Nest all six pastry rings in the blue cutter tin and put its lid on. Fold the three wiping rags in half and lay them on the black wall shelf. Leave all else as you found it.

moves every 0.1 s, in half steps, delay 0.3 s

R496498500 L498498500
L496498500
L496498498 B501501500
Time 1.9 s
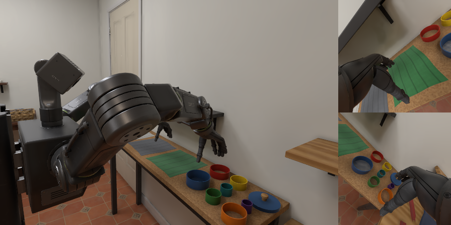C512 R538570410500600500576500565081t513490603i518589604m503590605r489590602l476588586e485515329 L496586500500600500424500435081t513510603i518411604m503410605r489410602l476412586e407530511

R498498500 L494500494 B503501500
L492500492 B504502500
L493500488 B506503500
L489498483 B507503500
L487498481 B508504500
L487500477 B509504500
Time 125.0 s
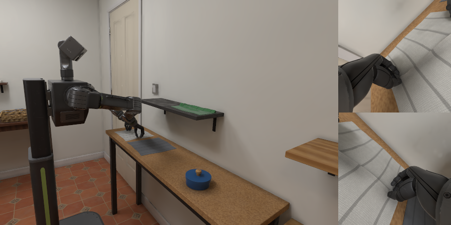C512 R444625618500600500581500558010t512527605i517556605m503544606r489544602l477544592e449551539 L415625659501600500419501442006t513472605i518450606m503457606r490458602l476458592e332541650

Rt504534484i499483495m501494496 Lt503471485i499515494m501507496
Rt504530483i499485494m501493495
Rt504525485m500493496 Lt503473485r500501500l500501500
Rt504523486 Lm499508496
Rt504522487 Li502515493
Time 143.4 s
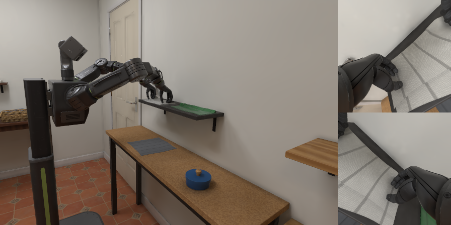C512 R495548573500600500581500558024t512520605i517556605m503556605r489558602l477559592e461499485 L468548611500600500419500442024t512480605i517443605m504444605r489443602l476441592e377494621

R511502511t501503499 L512502509t500498499
R512502509m501502500 L510502509
R512500509e499498514 L510500509t500497499
R510500509m501502501 L512500509m501499500
R511500511t500502500i501501500m500502501 L511500511
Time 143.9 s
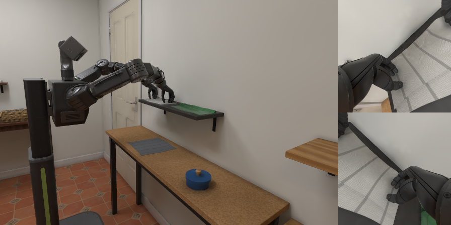C512 R498548575500600500581500558023t512521604i517556605m503556605r489558602l477559592e462500487 L471548613500600500419500442024t512480605i517443605m503443605r489443602l476441592e378496620

R511500511 L511500511
R508500508 L508500508t501500500m500498501
hold
hold
Ri499500500m500502501
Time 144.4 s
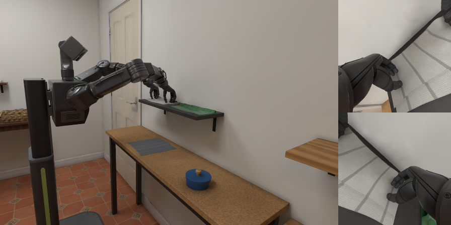C512 R501548577500600500581500558022t513522604i518557605m504557605r489558602l477559592e462500490 L474548615500600500419500442022t513478604i517443605m504443605r489443602l476441592e381497620

Lt499500500
Rt500499500
Rt500497500i500503500m500505500r500503500l500503500 Lt499504500i500497500m500495500r500496500l500496500
R498494500t500490500i500508500m500512500r500508500l500508500 L498492500t500511500i500491500m500488500r500491500l501491500
R498484500t500483500i500513500m500519499r500513500l500511500 L498484500t500518500i500487500m500482500r500487500l500487500
R494474496t500482499m500518499 L494472496m500484500
R486464491t500491500m500506500 L486466491t500507500m500495500e494482492
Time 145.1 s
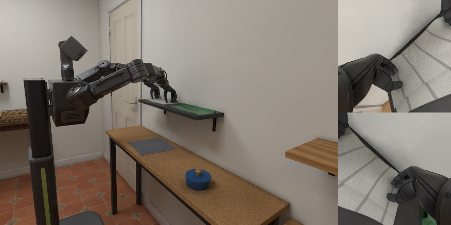C512 R501548578500600500581500558025t513521604i517558605m503559605r489559602l477561592e462500491 L474548615500600500419500442025t512479604i518442605m504441605r489441602l476439592e381498620

R475462481t500499500m500498500l500503500 L475462481t500499500m500502500
R464464470m500495500 L462466470
R446472455t500503500m500496500l500502500 L444472455t500498500m500503500
R433480442e487484439 L431480444
R423486434e484484429 L421486436
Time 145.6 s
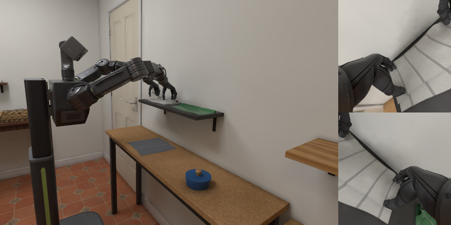C512 R499542576500600500581500558053t513506604i517570605m503573605r489571602l477572592e461498489 L472542614500600500419500442052t512493604i518430605m503427605r489429602l476428592e379494619

R419488432e482488429 L419488432
R418490430e482496431 L417490432
R419494432e483502433 L419494432
R424506430498502502500e485508435 L423506432498504502500
R429520432498506502500e487514439 L429520432498506502500
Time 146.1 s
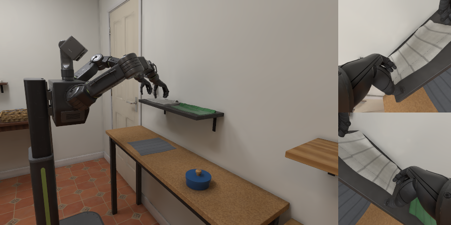C512 R483538562501600501582499558050t513508604i517570605m504571605r489571602l477573592e457495472 L456538600501600501419501442050t513492604i518430605m503429605r489429602l476428592e368485619

R439538437498508502500e491520447 L439540439500508502500
R451554447498508502500e496524458 L449556447500508502500
R466572464e505528474 L466572464
R479586479e513530491 L479586481
R490598491e520532505 L490598493
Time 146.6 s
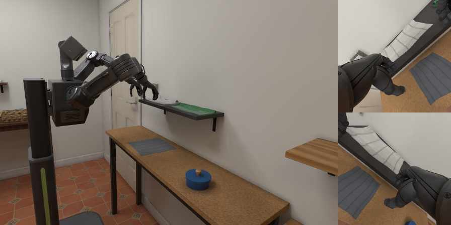C512 R469543548501600501584499555050t513508604i517570605m503571605r489571602l477573592e454498459 L442543586501600501416501445050t513492604i518430605m504429605r489429602l476428592e363481618

R494602498e523534511 L494602498
R496602500e525534517 L496604500
R496602500 L496604500
R496602500e529550522 L496602500
R498602502e531560522 L498602502e549572519
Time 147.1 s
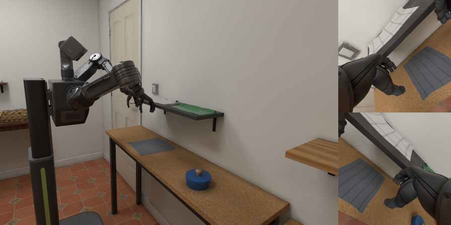C512 R467562545500600500584500554050t513508604i517570605m503570605r489571602l477573592e456503458 L440562584500600500416500446050t513492604i518430605m503429605r489429602l476428592e368484619

R506600506e531570522 L508598508e545586526
R515596513e529568526 L517594515e540600534
R527590521e527570529 L531588526e533594528
R535588528e524562537 L538584532e527594525
R540584532 L546582536e521594523
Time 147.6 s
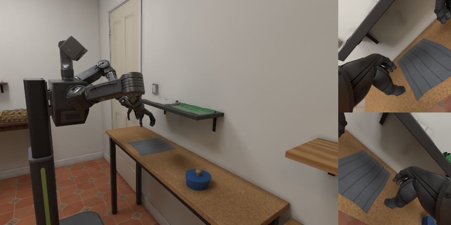C512 R468586546500600500584500554050t513508604i517570605m503570605r489571602l477573592e464517463 L441586585500600500416500446050t513492604i518430605m503429605r489429602l476428592e381501622

R542580534 L548580539e519588515
R542574532 L546574536e513592515
R538570530 L542568534e512584509
R535564526 L538562532
R531558524 L533558530e508566500
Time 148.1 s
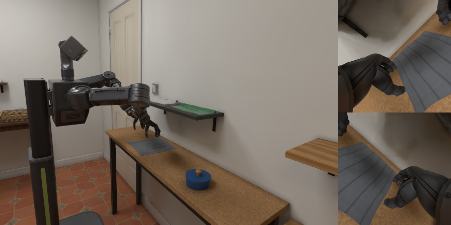C512 R476603552500600499584501554050t513508604i517570605m503570605r489571602l477573592e468526470 L450602591499600500416499446050t513492604i518430605m503429605r489429602l476428592e385517626

R525552519 L527554523e506564500
R519546517e505520522 L521550519e502560500
R513540513 L515544515e498558500
R510536509e503522522 L511538511e494556502
R506530506 L506532506
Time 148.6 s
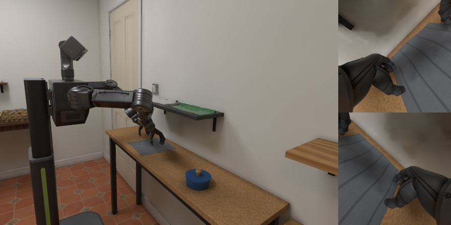C512 R483616557500600500584501554050t513508604i517570605m503570605r489571602l477573592e470533479 L458616597499600500416500446050t513492604i518430605m503429605r489429602l476428592e387532627

R502526502 L502528504
R500518502 L500520502
R498514500 L500518500
R498512500 L498514500
R498510500 L498510500
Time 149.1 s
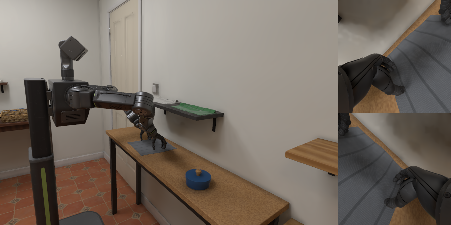C512 R486624559500600500584500554050t513508604i517570605m503570605r489571602l477573592e470538483 L460624599500600500416500446050t513492604i518430605m503429605r489429602l476428592e387543627

L498506500
hold
hold
Rt500503500i500497500m500498500r500497500l500498500 Lt500497500i500504500m500503500r500503500l501503500
Rt500506500i500495500m500495500r500495500l500496500 Lt500495500i500506500m500505500r500505500l501505500
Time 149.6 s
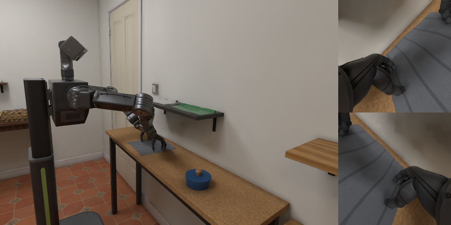C512 R486626559500600500584500554050t512508604i517570605m503571605r489571602l477573592e470539483 L461626599500600500416501446050t512492604i518430605m503429605r489429602l476428592e387545626

hold
Ri500495500r500495500l500496500 Lt500495500i500505500m500505500r500505500l500504500
Ri500495500m500496500r500495500l500496500 Lt500495500i500505500m500505500r500505500l500504500
Rt500505500m500496500r500495500 Lr500505500l500504500
Ri500495500m500496500r500495500l500496500 Lt501495500i500504500m500505500r500505500l500504500
Rt501505500m500496500r500495500l500496500 Li500504500m500505500r500505500l500504500
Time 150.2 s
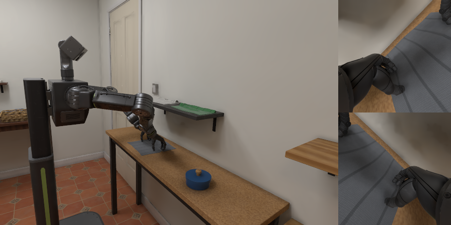C512 R486626559500600500584500554044t512510604i517567605m503567605r489565602l477568592e470539483 L461626599500600500416501446043t512490604i518436605m503433605r489435602l477433592e387545626

Ri500495500m500496500r500495500 Lt501495500i500504500r500505500l500504500
Rt501505500m500496500r500495500l500496500 Lt500495500i500504500m500504500r500505500l500504500
Rt500505500i501495500m500496500r500495500l500496500 Lt500494500i500504500m500504500r500505500l500505500
Rt500505500m500496500r500495500l500496500 Li500505500m500504500r500505500l500505500
Rt500506500i500495500m500496500r500494500l500495500 Lt500494500i500505500m500505500r500505500l500505500
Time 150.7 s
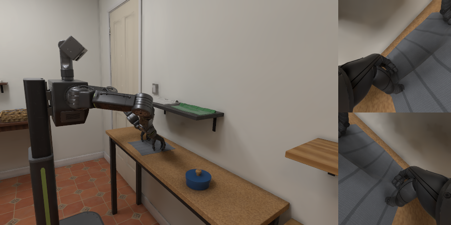C512 R486626559500600500584500554036t512513604i517563605m503561605r489557602l477562592e470539483 L461626599500600500416500446034t512487605i517441605m503440605r489443602l477440592e387545626

Ri500495500m500496500r500494500l500495500 Lt500494500i500505500m500505500r500505500l500505500
Rt500506500i500495500m500496500r500494500l500494500 Lt501493500i500505500m500505500r500505500l500505500
Rt501507500i500494500m500496501r500494500l500494500 Lt501493500i500506500m500505500r500506500l500505500
Ri500494500m500496501r500494500l500494500 Lt501492500i500506500m500505500r500506500l500506500
Rt500507499i500493499m500495500r500494500l500494500 Lt500492499i500506499m500505500r500506500l500506500
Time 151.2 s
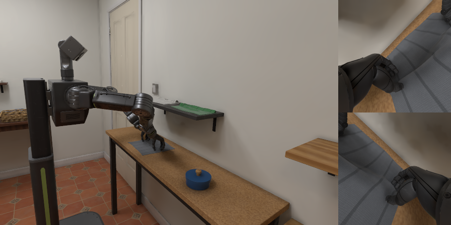C512 R486625559500600500584500554028t512517605i518559606m504555605r489548602l477554592e470539483 L461626599500600500416500446024t512483605i518447606m503446605r489451602l477448592e387545626

Rt500507499i500492499m500494499r500494500l500494500 Lt500492499i500507499m500505500r500506500l500506500
Rt500507500i500493500m500494500r500495499l500494500 Lt500492499i500507499m500505500r500506500l500506500
Ri500494500m500495500l501494500 Lm500505500l500505500
Rt500505500i500499500m500495500l501495499 Lt500494500i500505500m500505500
Rt500506500m500494500 Lt500494500i500505499m500505500
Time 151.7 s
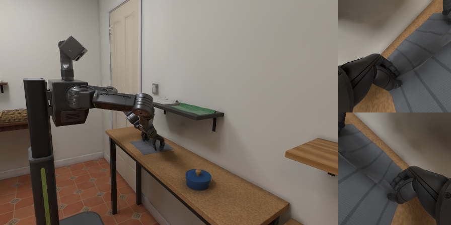C512 R486626559500600500584499554015t512523604i518553605m504548605r489541603l476546592e470539483 L461626599500600500416500446010t512476605i518453605m503453605r489459603l477456592e387545626

Rt500507500m500495500 Lt500498500i500505499m500505500
Rm500494499l500499500 Lt501491498m500502499
Rt500509499m500499499 Lt502478492i499510496m500505497
Rt502516495i499492498m500494498r500501500l500501500 Lt504467485i498515493m501507496
Rt503527488i499485495m501491495l500500501 Lt505464481i497517491m501509495
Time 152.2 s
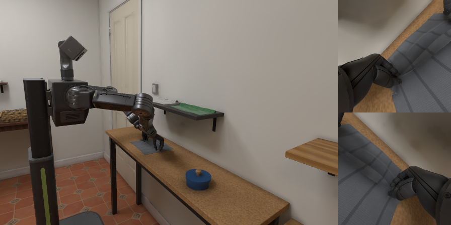C512 R486625559501600500584499554006t512529606i518551606m503543606r489538602l477540591e470539483 L461625599500600500416500446001t513473605i518459605m503460606r489462603l477460592e387545626

Rt505534481i499481492m501487494r500500501 Lm501510495
Rr500499500l500499500 Li497518491
L498504502t504465482
hold
hold
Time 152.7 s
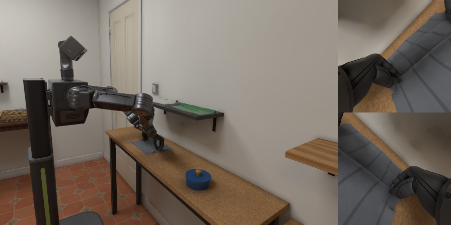C512 R486625559501600500584500554000t512534605i517546605m505543606r489539602l477540592e470539483 L460626599500600500416500446000t513471605i518459605m505459605r489462603l477460592e387545626

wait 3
R498502500 L498500502
R498494500e499508490 L498494502
R498484500e499508488 L498482502
R498472498 L498470500t504464481
R496464498m499487493 L496464498
R496462498 L496462500
R496468500 L496468500
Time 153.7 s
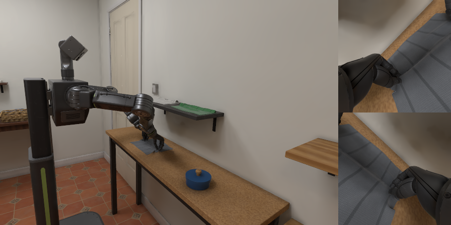C512 R486624559500600500584500554000t513534605i517546605m506543607r489538602l477539592e470540481 L461624599500600500416500446000t513471605i518459605m505459606r489462603l477460592e387544627

R498474500 L498472502
R498476502i500484493 L498476502
R498478500 L498478500e502484500
R498484500
hold
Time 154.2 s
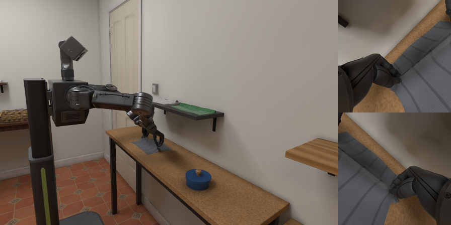C512 R485618559500600500584500554000t513534604i517547605m502541606r489538602l477539592e470537479 L460618599500600500416500446000t513471605i518459605m505459606r489462603l477460592e386540628

hold
hold
hold
R494490498 L494490500
R490480493 L490480495
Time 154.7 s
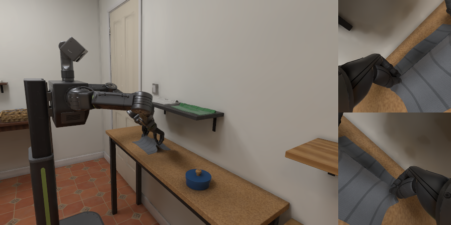C512 R486615559500600500584500554000t513535604i514548605m502541606r489538602l477539592e470536478 L461615599500600500416500446000t513471605i518459605m505459606r489462603l477460592e386538628

R486468491 L484464493
R483458489 L481454489
R479450485 L477448485
R477446481 L473446481
R473446479 L467446476500498502500e492460504
R469446476500498500500e492474470 L463448474e494462502
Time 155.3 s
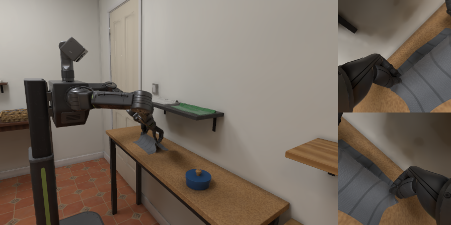C512 R484611558500600500584500554000t513535604i514548605m502541606r489538602l477539592e469534476 L459610597500600500416500446000t513471605i518459605m505459606r489462603l477460592e385535629

R465450472500496500500e490474467 L462450470500496500500e496450496
R464450470 L460454468500496500500e498446492
R464452468500496500500 L458454466500496500500e501434484
R464452468500496500500 L458454466500496502500e501430478
R465452470498494500500 L460454468500496502500e499426474
